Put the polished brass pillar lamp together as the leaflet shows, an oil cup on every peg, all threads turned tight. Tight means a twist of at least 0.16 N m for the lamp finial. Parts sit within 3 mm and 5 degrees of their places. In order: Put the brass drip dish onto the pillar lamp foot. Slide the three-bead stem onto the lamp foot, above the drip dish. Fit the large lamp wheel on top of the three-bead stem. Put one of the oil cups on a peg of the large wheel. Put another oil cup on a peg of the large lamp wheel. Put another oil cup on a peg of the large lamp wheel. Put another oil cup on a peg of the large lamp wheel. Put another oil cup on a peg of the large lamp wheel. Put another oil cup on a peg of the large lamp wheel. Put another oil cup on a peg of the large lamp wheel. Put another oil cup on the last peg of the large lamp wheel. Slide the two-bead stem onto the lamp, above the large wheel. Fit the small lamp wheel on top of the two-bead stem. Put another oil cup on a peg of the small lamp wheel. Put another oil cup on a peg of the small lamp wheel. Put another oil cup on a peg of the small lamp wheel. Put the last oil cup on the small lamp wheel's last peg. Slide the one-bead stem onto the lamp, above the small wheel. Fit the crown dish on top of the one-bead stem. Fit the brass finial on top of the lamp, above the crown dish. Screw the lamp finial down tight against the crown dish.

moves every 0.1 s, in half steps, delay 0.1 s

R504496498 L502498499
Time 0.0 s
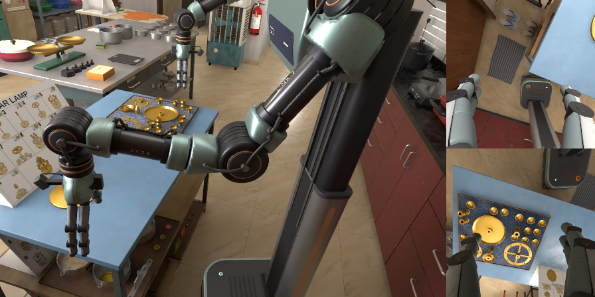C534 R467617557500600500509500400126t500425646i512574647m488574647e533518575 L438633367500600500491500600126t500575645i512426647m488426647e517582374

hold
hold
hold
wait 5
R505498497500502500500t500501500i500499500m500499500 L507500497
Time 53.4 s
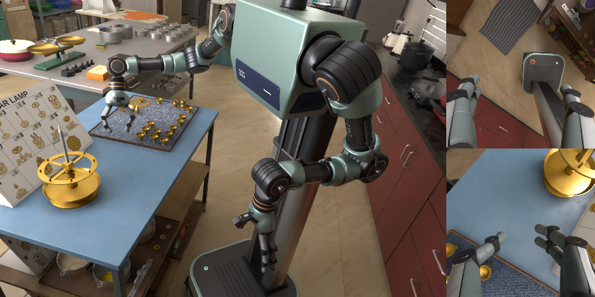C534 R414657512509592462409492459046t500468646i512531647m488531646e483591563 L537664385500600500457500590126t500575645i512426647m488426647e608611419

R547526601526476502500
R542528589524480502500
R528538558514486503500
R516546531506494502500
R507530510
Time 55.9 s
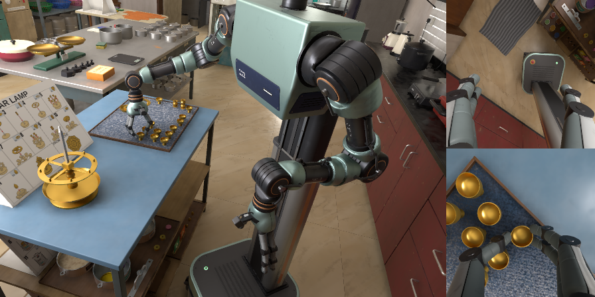C534 R425676536512598483418500443028t500478645i512522647m488523646e489590567 L537664385500600500457500590126t500575645i512426647m488426647e608611419

R472436470500510500500
R446454445500520500500
R425464425500526500500
R410464412500532500500
R408464406500534500500
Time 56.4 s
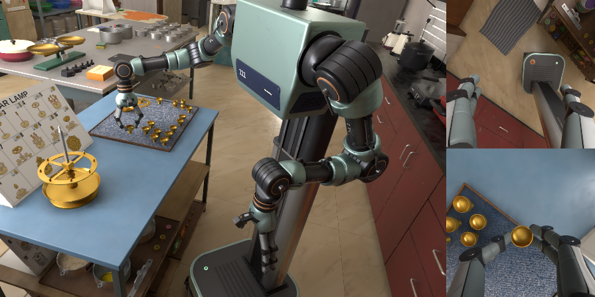C534 R411663523509598482410500457028t500478645i512522647m488523646e479598554 L537663385500600500457500590126t500575645i512426647m488426647e608611419

R412464408500532500500
R411464406500532502500
R415464405500532502500
R419462401500534502500
R421462397502534502500
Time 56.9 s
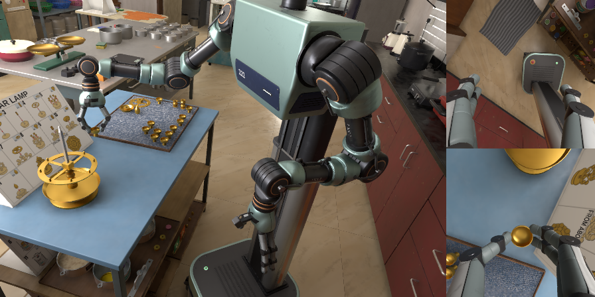C534 R383652494503598479400501491028t500478645i512522647m488523646e460601523 L537664384500600500457500590126t500575645i512426647m488426647e608611420

R429462395502534502500
R437462390500534502500
R448462385500534502500
R462462380500534502500
R482464377500532502500
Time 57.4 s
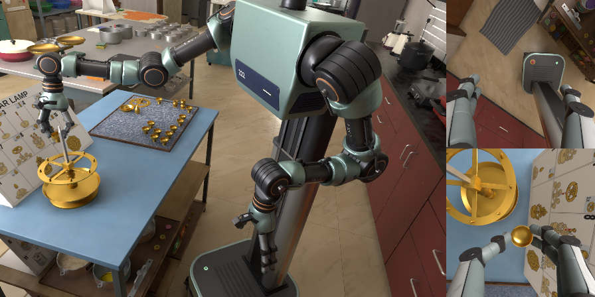C534 R367644467497598480402501520028t500478645i512522647m488523646e446585495 L537664384500600500457500590126t500575645i512426647m488426647e608611420

R502466374500530502500
R524476386500524502500
R540490411500518502500
R534518446
R519540479
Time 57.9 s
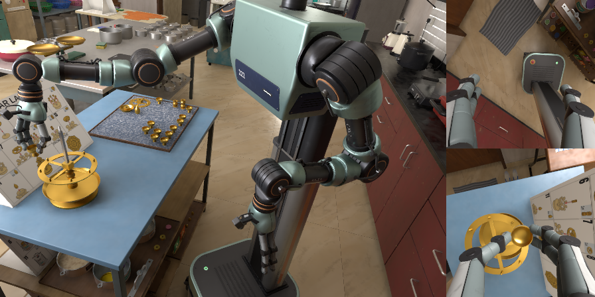C534 R371639437491598481409500541028t500478645i512522647m488523646e450584479 L537664384500600500457500590126t500575645i512426647m488426647e608611420

R510534495
hold
hold
hold
hold
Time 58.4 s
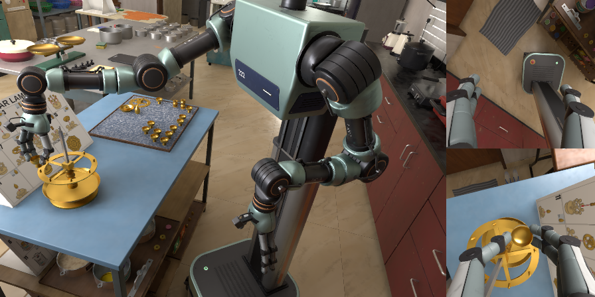C534 R372645436491598481409500541028t500478645i512522647m488523646e450585478 L537664384500600500457500590126t500575645i512426647m488426647e608611420

R502498502500502500500
R502502502
R502510500502500498500
R502514498
R502514498
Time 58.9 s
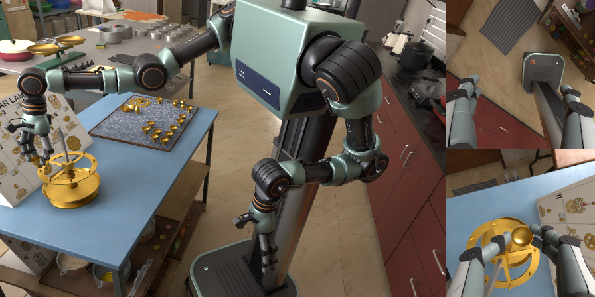C534 R372647435492598482409501542028t500478645i512522647m488523646e449583478 L537664384500600500457500590126t500575645i512426647m488426647e608611420

R504514500500500500500
R504510502
R502508502
hold
hold
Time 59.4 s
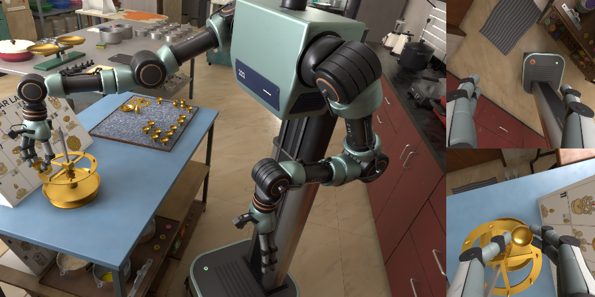C534 R372650435493598482409501542028t500478645i512522647m488523646e449581477 L537664384500600500457500590126t500575645i512426647m488426647e608611420

hold
hold
hold
R504498504
hold
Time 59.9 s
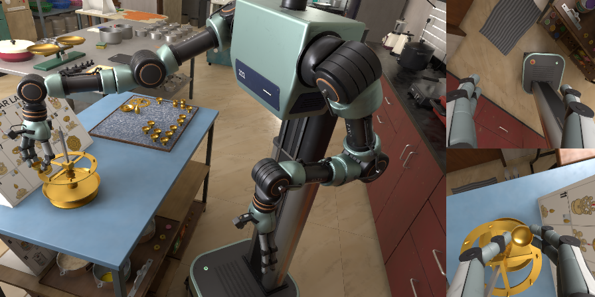C534 R372650435493598482409501542028t500478645i512522647m488523646e449582478 L537664384500600500457500590126t500575645i512426647m488426647e608611420

hold
hold
R502498502500498500500t500506499i500494499m500495499
R502496502500496500500t500502500i500498500m500498500
R502496502500496500500t500499500i500501500m500501500
R504496502500496500500t500498500i500502500m500502500
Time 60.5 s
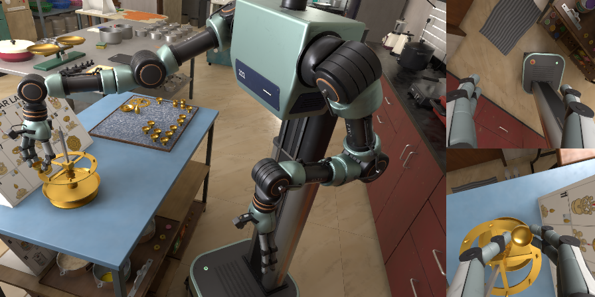C534 R372650436493598482408501540030t500476646i512523647m488524647e449582478 L537664384500600500457500590126t500575645i512426647m488426647e608611420

Rt500497500i500503500m500504500
Rt500496500i500504500m500504500
Rt500493500i500507500m500506500
Rm500504500
hold
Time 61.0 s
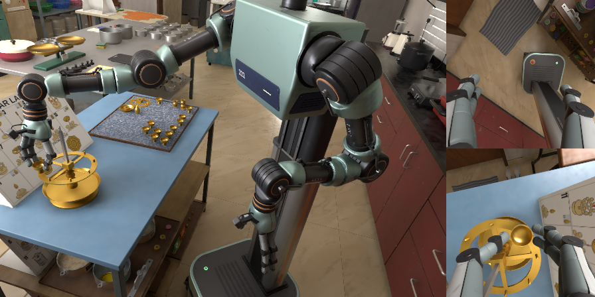C534 R372650436493598482408501539042t500470646i512529647m488529647e449582478 L537664384500600500457500590126t500575645i512426647m488426647e608611420

R502494500 L502496500
R502482500e496478498 L502484500e498486498
R502466500e498462498 L502468502e498470500
R504458502e498456500 L502460502e498462500
R504464504e498458500 L502464502e498462500
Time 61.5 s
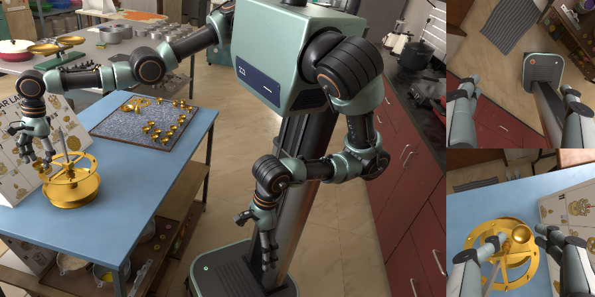C534 R372645435493598482408501539046t500468646i512531647m488531647e449576478 L537659384500600500457500590126t500575645i512426647m488426647e608605420

R504474502e498468500 L502474500e498474500
hold
hold
hold
hold
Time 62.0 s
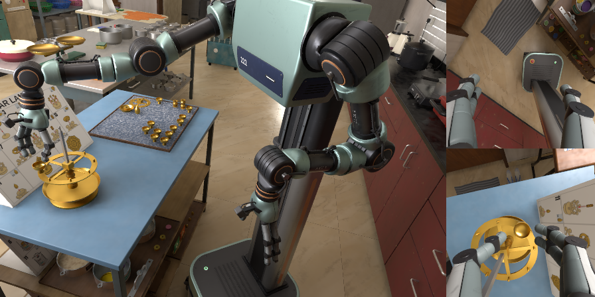C534 R372641436493598482408501539046t500468646i512531647m488531647e449572478 L537655384500600500457500590126t500575645i512426647m488426647e608602419

L502498502
R497486508
R482460525500498500500
R471436550498494500500
R473426576498490500500
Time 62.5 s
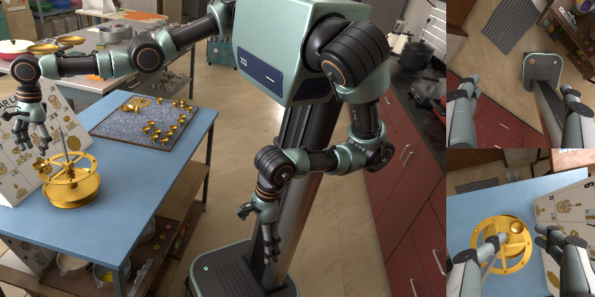C534 R368633441493598482407501537046t500468646i512531647m488531647e446570481 L537655384500600500457500590126t500575645i512426647m488426647e608602420

R483430599498486500500
R494438617496484502500
R510458620496480500500
R524476623496478500500
R536492624496478500500
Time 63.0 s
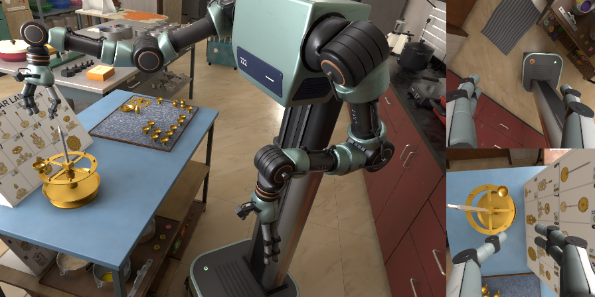C534 R368620472495597478402500521046t500468646i512531647m488531647e447579503 L537655384500600500457500590126t500575645i512426647m488426647e608602420

R548508619496478500500
R554520613496480500500
R560530612496480500500
R563534606496478498500
R567540600496478498500
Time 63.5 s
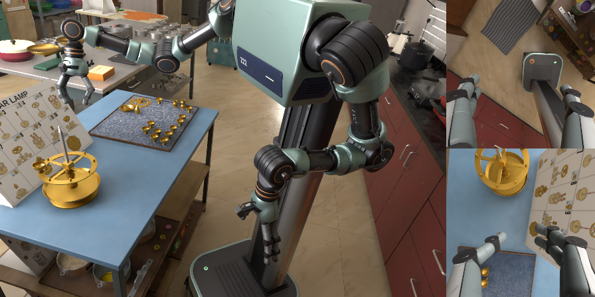C534 R383626503500596474400500501046t500468646i512531647m488531647e459586534 L537654385500600500457500590126t500575645i512426647m488426647e608602419

R569544598496480500500
R571548595496482500500
R572550591496482498500
R574552591496480498500
R574554591496480498500
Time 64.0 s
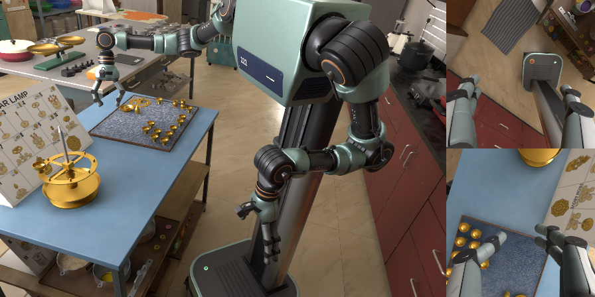C534 R402641530505596471402500482046t500468646i512531647m488531647e476577563 L537655385500600500457500590126t500575645i512426647m488426647e608602419

R572554587496480498500
R574556587496482498500
R574554587496482500500
R574556587498482500500
R568554582498482498500
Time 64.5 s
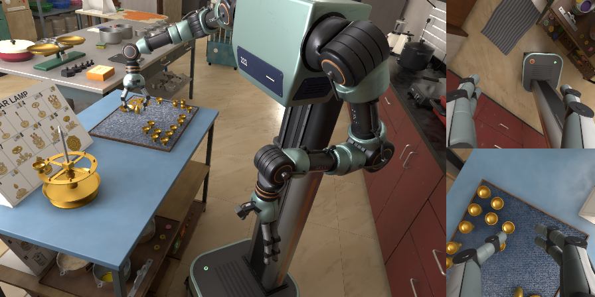C534 R422657554511594469406499465046t500468646i512531647m488531647e485563575 L537654385500600500457500590126t500575645i512426647m488426647e608602419

R557554566498484498500
R535554540
R517546515500496500500
R506524502
hold
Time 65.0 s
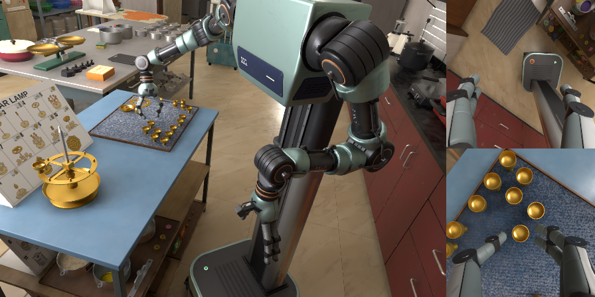C534 R430669564514594468410499457046t500468646i512531647m488531647e489572573 L537654385500600500457500590126t500575645i512426647m488426647e608602419

R502498498
hold
hold
hold
R500498496
hold
